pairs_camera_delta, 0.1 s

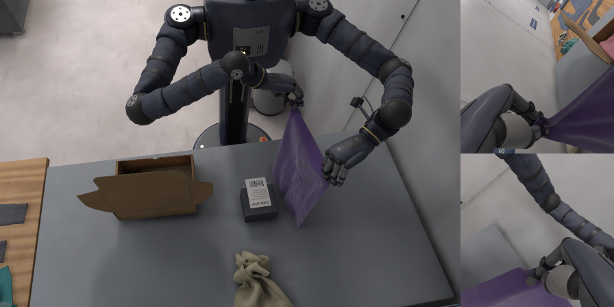R 164 -147 994, 30 66 69, 92 -39 -3, 0, tips 10 64 116, 21 44 123, 3 72 127, -13 67 121, -28 83 110. L 263 59 884, -17 78 61, 89 -13 43, 0, tips 19 -42 125, 23 -53 127, 7 -46 125, -13 -47 122, -28 -49 109. Base. Camera 1196, 3 -49 -87

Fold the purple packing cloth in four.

R: position x=+0 y=+1 z=-1 rotation rx=+3.9 ry=-2.3 rz=-1.4 thumb thumb_x=+10 thumb_y=+15 thumb_z=-9 index index_x=-2 index_y=-13 index_z=-6 middle middle_x=+1 middle_y=-7 middle_z=-2 ring ring_x=+0 ring_y=+0 ring_z=+0 little little_x=+0 little_y=+0 little_z=+0 | L: position x=+0 y=+0 z=+0 thumb thumb_x=+1 thumb_y=-35 thumb_z=-19 index index_x=-3 index_y=+22 index_z=-10 middle middle_x=-2 middle_y=+8 middle_z=-5 ring ring_x=+0 ring_y=+0 ring_z=+0 little little_x=+0 little_y=+0 little_z=+0 | base forward=+0 left=+0 turn_left=+0.0
